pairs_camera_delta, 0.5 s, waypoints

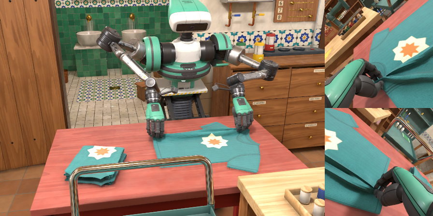R -13 114 1388, 2 93 36, 16 35 -92, 0, tips 16 43 122, 21 58 125, 4 55 124, -12 51 122, -28 54 109. L 343 89 1441, 2 93 36, -17 -35 92, 0, tips 17 -44 122, 21 -60 125, 4 -59 124, -12 -56 122, -28 -57 109. Base. Camera 644, -1 -93 -36

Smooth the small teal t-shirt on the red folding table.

R: position x=+3 y=-27 z=-37 thumb thumb_x=+3 thumb_y=+24 thumb_z=-12 index index_x=-1 index_y=-17 index_z=-7 middle middle_x=+0 middle_y=-6 middle_z=-3 ring ring_x=+0 ring_y=+1 ring_z=+0 little little_x=+0 little_y=+0 little_z=+0 | L: position x=+4 y=-28 z=-36 grip=-1 thumb thumb_x=+2 thumb_y=-22 thumb_z=-11 index index_x=-1 index_y=+16 index_z=-6 middle middle_x=+1 middle_y=+6 middle_z=-3 ring ring_x=+0 ring_y=+1 ring_z=+0 little little_x=+0 little_y=+0 little_z=+0 | base forward=+0 left=+0 turn_left=+0.0
